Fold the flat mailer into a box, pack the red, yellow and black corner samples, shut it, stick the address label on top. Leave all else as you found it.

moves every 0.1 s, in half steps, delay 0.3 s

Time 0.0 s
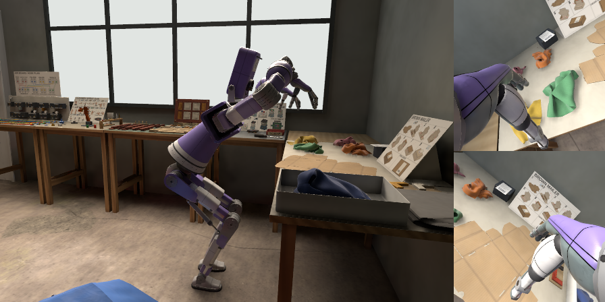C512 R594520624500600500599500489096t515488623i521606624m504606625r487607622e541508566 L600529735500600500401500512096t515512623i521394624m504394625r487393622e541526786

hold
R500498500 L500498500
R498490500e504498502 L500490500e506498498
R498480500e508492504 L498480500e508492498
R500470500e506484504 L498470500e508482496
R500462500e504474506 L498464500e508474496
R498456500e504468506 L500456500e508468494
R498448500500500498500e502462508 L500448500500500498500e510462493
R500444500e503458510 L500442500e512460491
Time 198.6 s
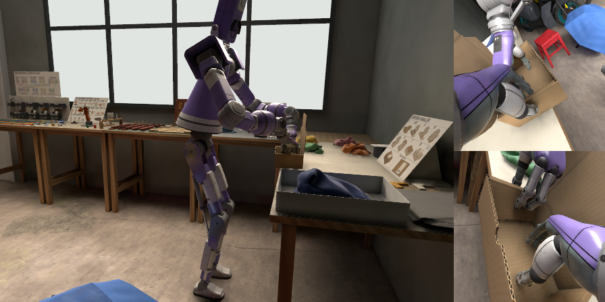C512 R581591621505600495579499562060t515510624i523584626m506585626r490540566e505528560 L585582654500600496517504598021t519459624i522420628m503427624r490460566e543528732

Lt498487494m502516493
Lt498484493
Ri500496500 Lt497507502i501516498m503496503
L502498500498500502500i501518498
L502496500i501515498m502496502
L502500502498500502500t500494498i499510497m500503499r500500499
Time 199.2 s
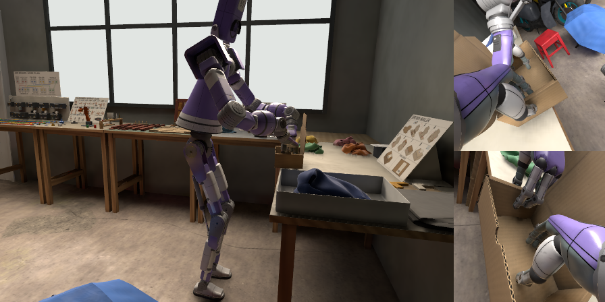C512 R581591621505600495579499562060t515509624i524584625m506585626r490540566e505528560 L585582654500600496517504598016t518458623i523422628m504431623r490460566e543528732

Lt503476490i497517494m499512496r500500497
Rt502505500 Lt505464480i496524490m499519492
Lt505464478i496526489m500517493r500500497
Li497527489r500500497
Lt506465479r500500497
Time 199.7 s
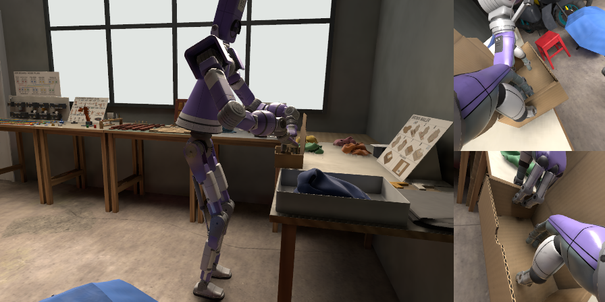C512 R581591621505600495579499562060t515510624i524584625m506585626r490540566e505528560 L585581654499600495517505598011t515459623i524433626m506433624r490460564e543528732

Lr500500497
Rt501505500 Li493525490r500499497
L498500502
hold
L500500502494502500500r500499498
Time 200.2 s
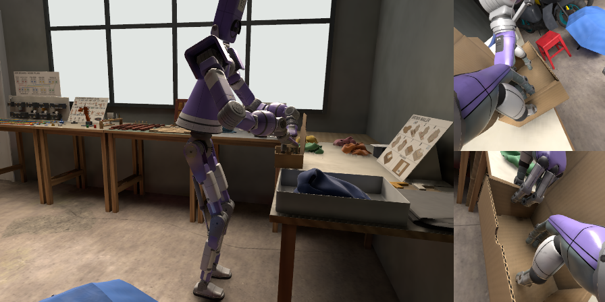C512 R581591621505600495579499562060t515509624i524584625m506585626r490540566e505528560 L586581653499600495517505598010t517459623i528434626m507434624r490460559e543528732

L500500504488500503500
L502500504484500503500
Rt501506501i500497500 L502500504484500503500i496526490r500499499
L502500504484502503500
L502500504484500503500
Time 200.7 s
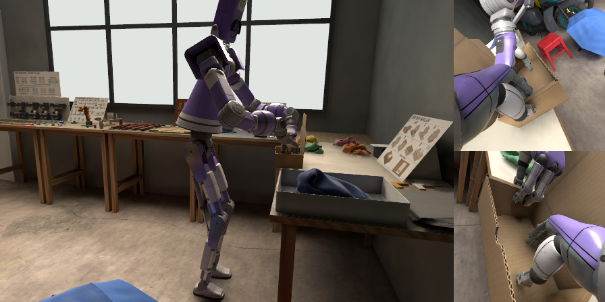C512 R581591621505600495579499562060t515509624i524584625m506585626r490540566e505529560 L585582654498599489517511598010t515458623i524434626m507434624r490458556e541529733

L502498502484500503500
Rt501505500 L502498502486500503500t505467480i497527489m498517492r500499500
L502498502490500501500
hold
hold
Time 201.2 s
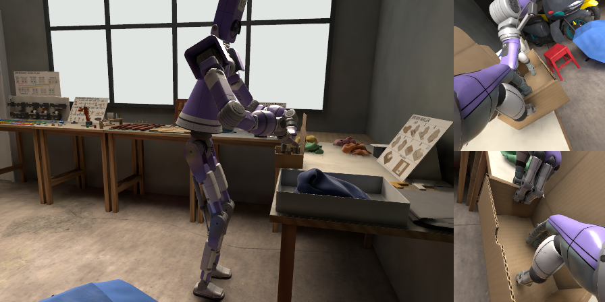C512 R581591621505600495579500562060t515510625i524584625m506585626r490540566e505528560 L585582654496597476517524596009t515457622i522434626m507433624r490457556e538530734

Ri500497501
L504496498
Rt501504501
Rt501504500
Lt506470483i501521492m501512494
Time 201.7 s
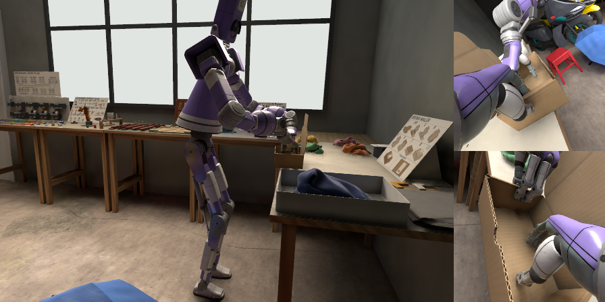C512 R581591621505600495579499562060t515510624i523584625m506585626r490540566e505528560 L585582654496596473517527595003t514455622i519438625m505437623r490456556e538531734

L504496496510500499500t504477488i502517494m501509496
L502496494520500499500t503481491i502515495m500507497
L500498494524500499500t502484493i501512496m500505498
Ri501498500 L500500494524500499500t501486494i500510497m500503499
L500504496520500501500t500487495i499509497m500502499
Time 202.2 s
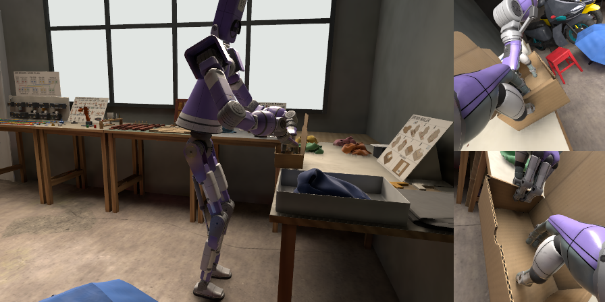C512 R581591621505600495579499562060t515510624i523584626m506585626r490540566e505528560 L586582654496597478517523596004t515456622i522438625m506437623r490456556e540530733

L500510496516502503500t500488495i499508497
Ri501498500 L500518498508502504500i499507498m500501499
L500524498504502506500t499489496m500501500
Rt501503501 L500530498500500508500t499490496
L500532498498500508500i499507498
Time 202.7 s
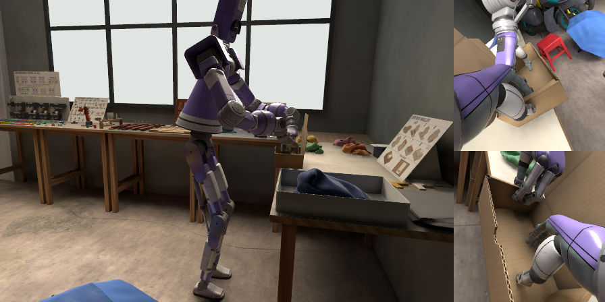C512 R581591621505600495579499562060t515510624i524584626m506585626r490540566e505528560 L586582654496600495517506598005t515458623i524438625m506437623r490456556e544528731

L500524498
Lt502488496i498507498
Rt501502500
Lt502488496
hold
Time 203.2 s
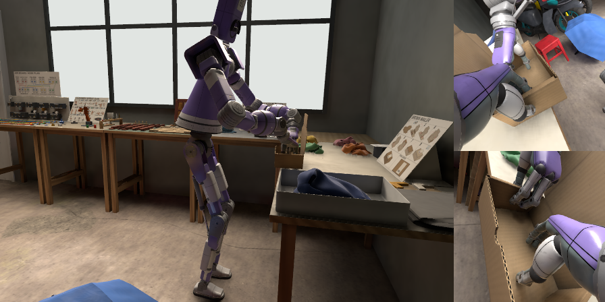C512 R581591621505600495579499561059t515510625i524584625m506585626r490540566e505528560 L586584653493600493517508598005t514459623i525439625m506437623r490456555e544529729

hold
Rt501502500 L504502498500500500500m500499500
hold
Rt501502500 Lt502489496m500501500
Ri501498500 Lm500501500
hold
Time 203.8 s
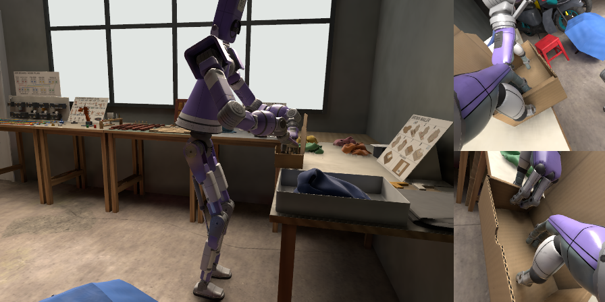C512 R581591621505600495579499561060t515510624i524584625m506585626r490540566e505529560 L586584653494600494517507598006t515458623i524439625m506437623r490456556e544529730

L502502498
hold
hold
Rt500502501 L502502498
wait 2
Lt501488496i498509498m500501500
hold
Rt500501500 Lt501490497i499508498
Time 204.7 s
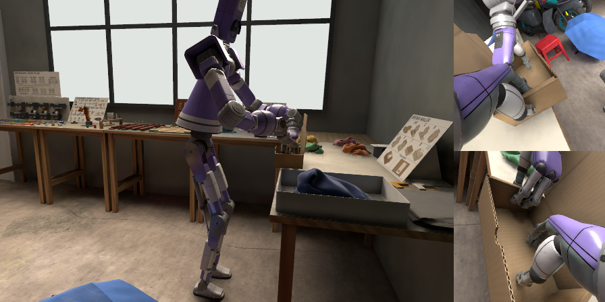C512 R581591621505600495579500561060t515510625i524584625m506585626r490540566e505529560 L586584653493600494517507598006t515458623i524439626m506437623r490456556e544529729

L502502500t501496499i500503499
Lt500500499i500499500m500499500
Ri501498501 Lt500501500i500498500m500498500
Lt500501500i500498500m500497500
Lt500502500i500498500m500497500
Lt500505499i500496499m500495500
Ri500499500 Lt500516500i500491499m500489501r500502504
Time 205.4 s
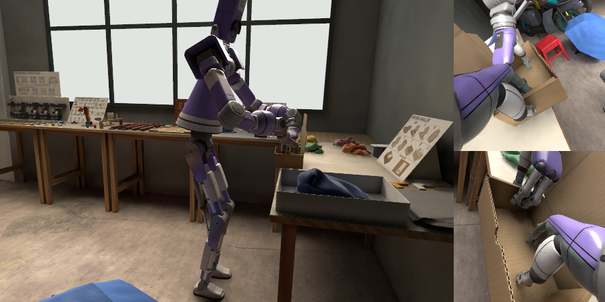C512 R581591621505600495579499561060t515509624i524584625m506585626r490540566e505529560 L586584653493600493517508598009t515460624i524437626m506436624r490456556e544529730

Lt500520501i500488500m500486502r500501505
Li500492500m500490501r500501505
Lm500497500r500501505
Lm500502500r500501505
Lm500503500r500501504
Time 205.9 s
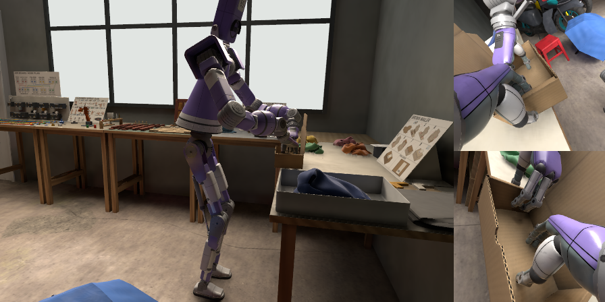C512 R581591621505600495579499561060t515509624i524584625m506585626r490540566e505529560 L586584653493600493517508598039t515478624i524426626m506422625r490458560e544529730

Ri501499501 Lm500503500
Lr500501502
Ri501500500 L502502500506500498500
Ri501500500 L502500502510502495500
L502490504510502491500
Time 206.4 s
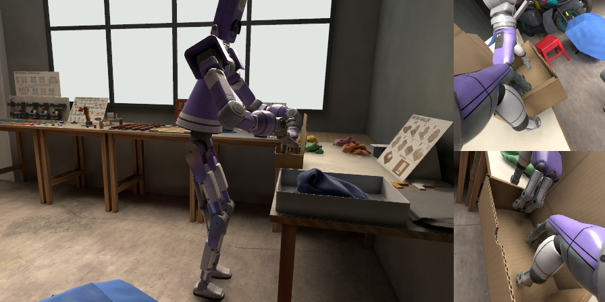C512 R581591621505600495579499562060t515509624i523584626m506585626r490540566e505529560 L586584653493600493517508598044t515482624i524424625m506423625r490459565e544529730

L502480504508500492500
Ri501500500 L504466508504498494500
L505456512500496498500
L507448516492490500500r500500499
Rt500500501 L505446522484482503500
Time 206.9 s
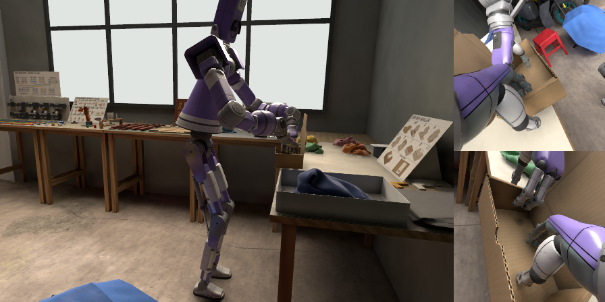C512 R581591621505600495579499562060t515510624i524584625m506585626r490540566e505529560 L586581655499600500517500598043t515482624i524424625m506424625r490460567e545527732

L510454539478474505500
L515466559477472509500
L524478567475470512500
L532484566475470513500
L547492555475472513500
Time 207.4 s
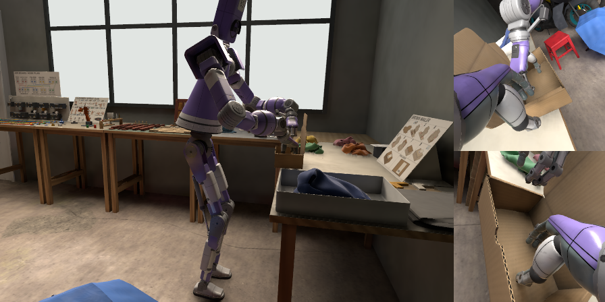C512 R581591621505600495579500561060t515510625i524584625m506585626r490540566e505529560 L588568661499599488503512599044t515482624i524424625m506424625r490460566e539523743

L563496546473474514500
Rt500499500 L575504522477480513500
L582512493482486509500
L562514460490494505500
Rt500499500i501501501 L527514442
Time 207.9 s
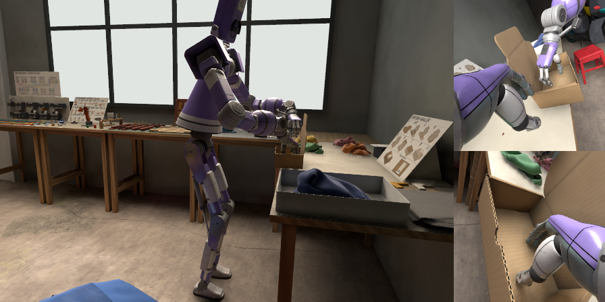C512 R581591621505600495579500561060t515510625i524584625m506585626r490540566e505529560 L599565675493593465477533591043t515482624i524424625m506424625r490460566e536523746

L481510457502494492500
L447506487505488484500
Rt499500499 L428504500507482476500
L431500488504480472500
L438498466501482478500
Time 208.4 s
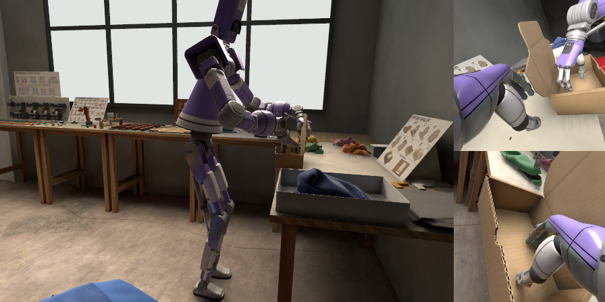C512 R581591621505600495579499562060t515509625i524583626m506585626r490540566e505529560 L605567666495591459471538588044t515482624i524424625m506424625r490460566e536527741

L447494447497484488500
Ri501502500 L458492440498480496500i501497500
Rt499500501 L466492440498472500500i501496500
L476494439498466500500
L484498435498462500500i501497501
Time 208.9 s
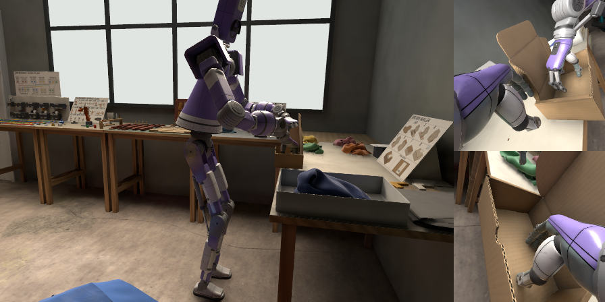C512 R581591621506600496579498562060t515509623i524584626m506585626r490540566e504529560 L591567660517591462463542583042t515482624i523427625m506424625r490460566e520530748

Ri501502500 L500500432500460500500i500500501m501497501
Rt500500501 L512500435502460500500i500501500m501496501
Ri501502500 L515500455502472500500m501496501
Lm501496501
Lm500496501
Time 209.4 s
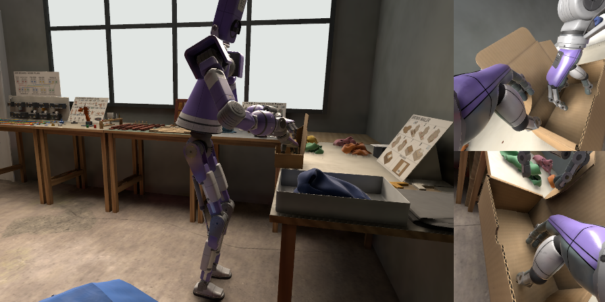C512 R581591621505600495579499561060t515510624i524584625m506585626r490540566e505529560 L587565645528590468439543567043t515482624i524423626m506426625r490460566e505546724

L502502498
hold
L502502498
hold
Rt500499500 L502502500m500499500
